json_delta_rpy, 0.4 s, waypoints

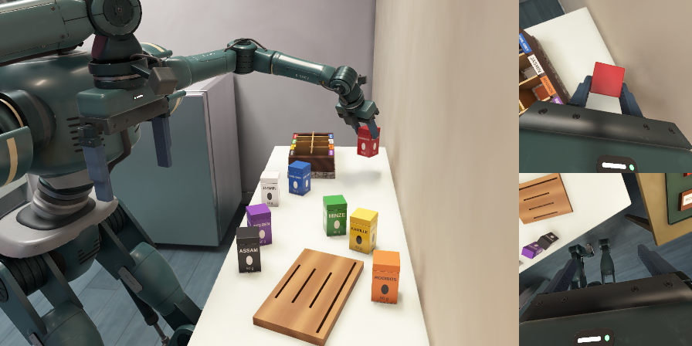R 366 -199 331, 0 0 -100, 0 -100 0, 110. L 469 660 137, 20 51 -83, 93 -37 0, 47. Base. Camera 775 -619 557, -43 82 -39, 89 45 -5

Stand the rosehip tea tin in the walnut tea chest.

{"left": {"position": {"x": -147.3, "y": 57.4, "z": 44.3}, "rotation": {"roll": -0.8, "pitch": 0.5, "yaw": 25.8}, "grip": 0.38}, "base": {"forward": 0.0, "left": 0.2, "turn_left": 0.0}}
